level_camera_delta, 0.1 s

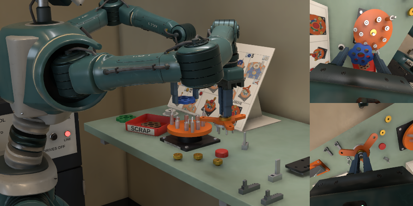R 172 380 1303, 1 100 0, -37 0 93, 11. L 85 424 1626, 1 100 0, -82 1 -57, 74. Base. Camera 554, -1 26 97, 100 4 0

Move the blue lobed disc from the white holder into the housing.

R500498500500500500489 L509504452500500500490 B500500500
